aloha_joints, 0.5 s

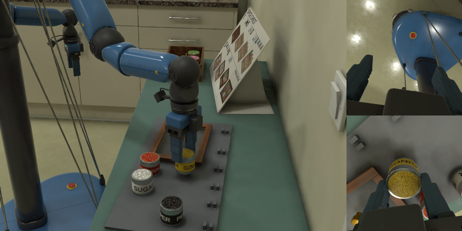R joints 71 32 68 0 -99 -13, 253 -732 928, 0 -1 -100, -86 -52 0, 51. L joints 0 -44 124 0 -81 0, 165 215 827, 0 0 -100, 0 -100 0, 94. Torso joints 762. Base. Camera -162 -1616 1542, 35 81 -46, 92 -40 1
[0.001, -0.760, 2.172, 0.000, -1.413, -0.002, 1.00, 1.246, 0.555, 1.178, -0.001, -1.723, -0.220, 0.54, 0.762, 0.000, 0.000, 0.000]

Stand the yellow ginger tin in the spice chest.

[0.002, -0.760, 2.172, 0.001, -1.412, -0.003, 1.00, 1.111, 0.390, 1.580, -0.005, -1.945, -0.046, 0.43, 0.762, 0.000, 0.000, 0.000]
